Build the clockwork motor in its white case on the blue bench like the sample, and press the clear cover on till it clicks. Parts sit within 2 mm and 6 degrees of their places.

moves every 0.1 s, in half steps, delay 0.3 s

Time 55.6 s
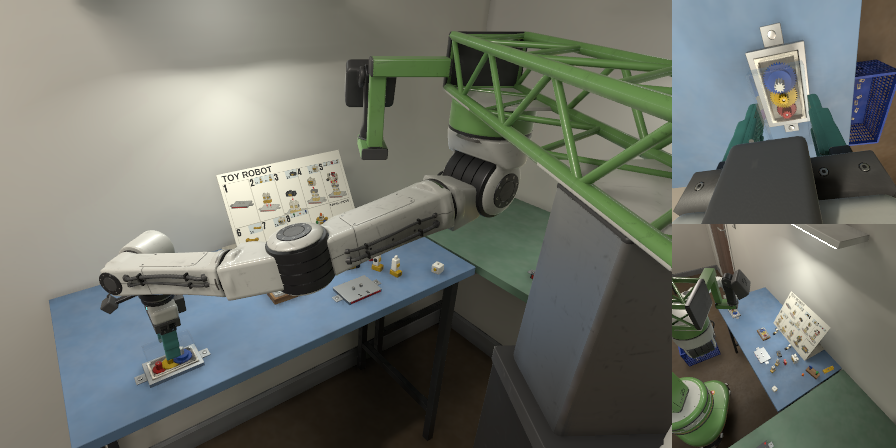C528 R414671427500600500555500417051e488594397

hold
R500498502
hold
hold
R500500500
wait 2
R500512500
R500524500
R500526500
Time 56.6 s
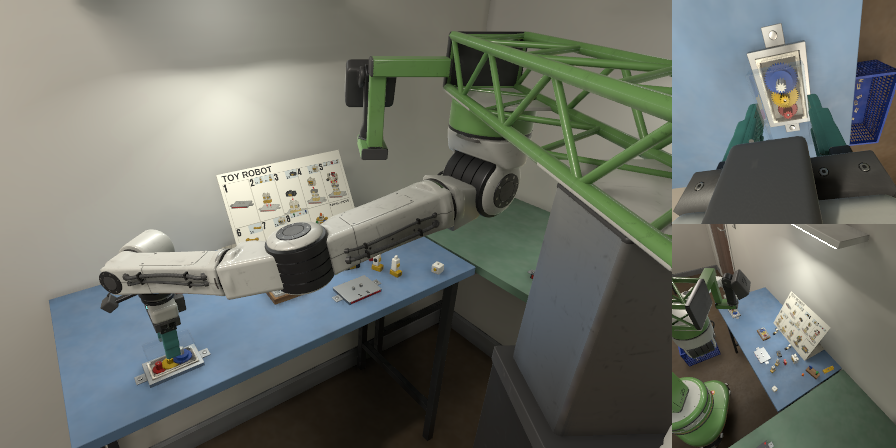C528 R414671428500600500555500417051e488594397

R500518500
R500508500
hold
R502500500
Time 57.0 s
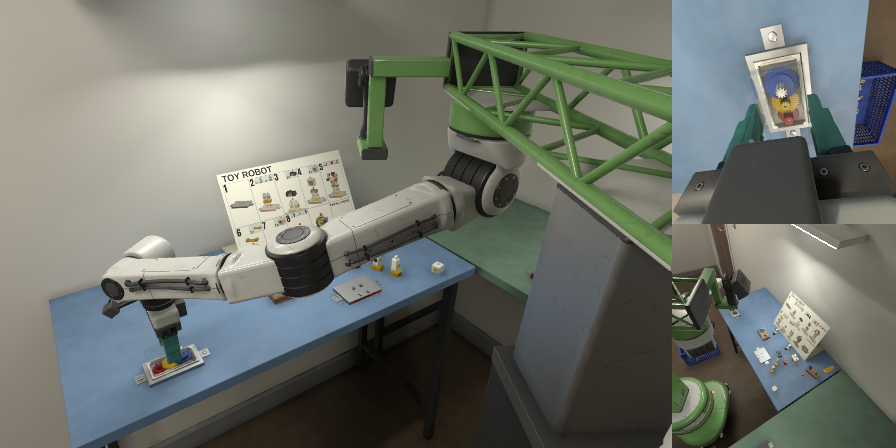C528 R414675428500600500555500417051e488597398

hold
hold
R500502500
R500506500
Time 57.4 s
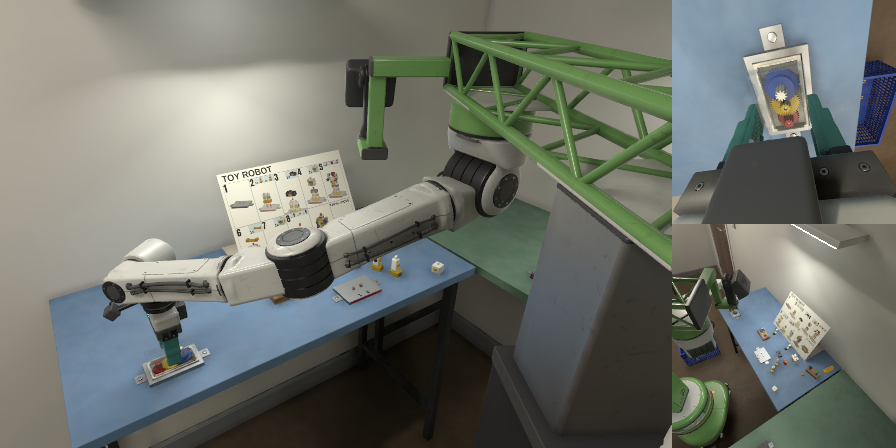C528 R414676428500600500555500417051e488597399

R500508500
R500510500
R500510500
R500510500
